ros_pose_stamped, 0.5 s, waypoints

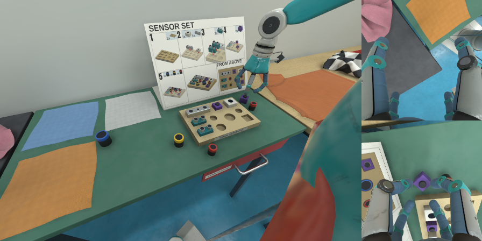R 318 -579 845, 1 0 -100, -32 95 0, 44, tips 0 -29 123, 28 0 123, 0 29 123, -29 0 123. L 458 234 1051, 0 -1 -100, -21 -98 1, 126, tips 0 73 123, 73 0 123, 0 -73 123, -73 0 123. Base. Head -42 44. Camera 137 -55 1136, 53 -48 -70, -67 -74 0
right_pose: {position: {x: 0.3184, y: -0.5792, z: 0.8448}, orientation: {x: -0.163, y: 0.987, z: 0.000, w: 0.007}}
right_gripper: {position: 0.0437}
right_thumb: {thumb_x: 0.0000, thumb_y: -0.0286, thumb_z: 0.1233}
right_index: {index_x: 0.0283, index_y: 0.0000, index_z: 0.1229}
right_middle: {middle_x: 0.0000, middle_y: 0.0285, middle_z: 0.1233}
right_ring: {ring_x: -0.0287, ring_y: 0.0000, ring_z: 0.1231}
left_pose: {position: {x: 0.4584, y: 0.2336, z: 1.0506}, orientation: {x: 0.995, y: -0.105, z: 0.002, w: 0.003}}
left_gripper: {position: 0.1261}
left_thumb: {thumb_x: 0.0000, thumb_y: 0.0727, thumb_z: 0.1231}
left_index: {index_x: 0.0728, index_y: 0.0000, index_z: 0.1231}
left_middle: {middle_x: 0.0000, middle_y: -0.0728, middle_z: 0.1231}
left_ring: {ring_x: -0.0728, ring_y: 0.0000, ring_z: 0.1231}
base: {forward: 0.0000, left: 0.0000, turn_left: 0.000}
head: {pan: -0.734, tilt: 0.768}

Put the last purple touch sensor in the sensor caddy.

right_pose: {position: {x: 0.3177, y: -0.5782, z: 0.8037}, orientation: {x: -0.159, y: 0.987, z: 0.001, w: 0.007}}
right_thumb: {thumb_x: 0.0000, thumb_y: -0.0287, thumb_z: 0.1233}
right_index: {index_x: 0.0288, index_y: 0.0000, index_z: 0.1237}
right_middle: {middle_x: 0.0000, middle_y: 0.0289, middle_z: 0.1234}
right_ring: {ring_x: -0.0290, ring_y: 0.0000, ring_z: 0.1238}
left_pose: {position: {x: 0.4586, y: 0.2335, z: 1.0505}, orientation: {x: 0.995, y: -0.105, z: 0.002, w: 0.003}}
base: {forward: -0.0002, left: 0.0000, turn_left: 0.000}
head: {pan: -0.732, tilt: 0.768}
